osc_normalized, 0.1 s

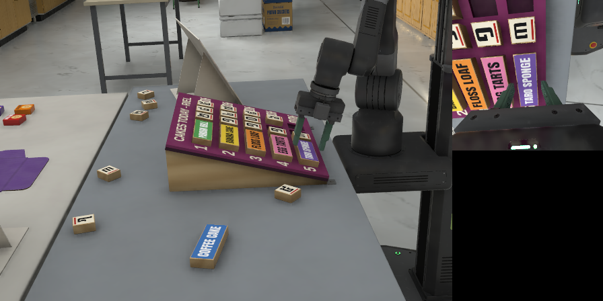R 289 255 873, 26 0 -97, -97 -1 -26, 56. Base. Camera 461 1640 1424, 2 -93 -38, -100 0 -5

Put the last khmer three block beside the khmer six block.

[-0.002, -0.001, 0.006, 0.000, 0.000, 0.000, -0.02, 0.000, 0.000, 0.000]
